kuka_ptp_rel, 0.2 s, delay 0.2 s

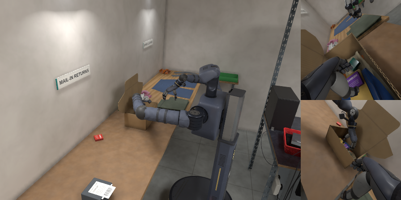R joints 94 74 -81 124 90 -63 13, 460 -235 963, 1 1 -100, 78 63 1, 80, tips 15 -1 124, 21 94 125, 3 94 125, -13 95 122, -28 96 107. L joints 90 19 -95 71 109 -50 -30, 612 -22 866, 1 -1 -100, -27 96 -2, 56, tips 15 -11 124, 21 -82 125, 4 -82 126, -12 -83 121, -28 -85 109. Torso joints 590. Base. Camera -299 1369 1742, 47 -78 -41, -85 -52 3

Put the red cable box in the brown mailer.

R: PTP_REL {A1 0.29, A2 -0.06, A3 0.20, A4 -0.19, A5 0.40, A6 -0.35, A7 -0.12}
R: GRIP(80.0)
L: PTP_REL {A1 4.21, A2 1.57, A3 -1.19, A4 2.46, A5 1.26, A6 -0.54, A7 3.99}
L: GRIP(62.4)
L: SET_thumb({thumb_x 0.0, thumb_y 1.2, thumb_z 0.0})
L: SET_index({index_x 0.0, index_y -2.1, index_z 0.0})
L: SET_middle({middle_x 0.0, middle_y -1.3, middle_z 0.0})
L: SET_ring({ring_x 0.0, ring_y -1.3, ring_z 0.0})
L: SET_little({little_x 0.9, little_y -0.6, little_z 0.0})
SET_torso({t1 -3.0})
